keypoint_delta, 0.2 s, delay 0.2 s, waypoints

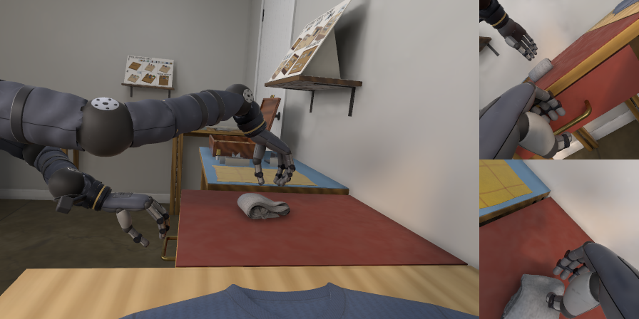R 92 181 781, 2 100 0, 94 -2 35, 29, tips 15 25 124, 21 69 125, 4 69 125, -13 69 121, -28 71 109. L -176 317 685, 49 87 8, -85 50 -14, 26, tips 15 -26 124, 21 -67 125, 4 -68 125, -12 -68 122, -27 -70 109. Base. Camera 1067, 1 17 99, 100 -8 0

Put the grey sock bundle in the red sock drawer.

R485503496490498495498500500t500500500i500500500m500501500r500500500l500500500 L500499500t500500500i500500500m500500500r500499500l500500500 B500500500
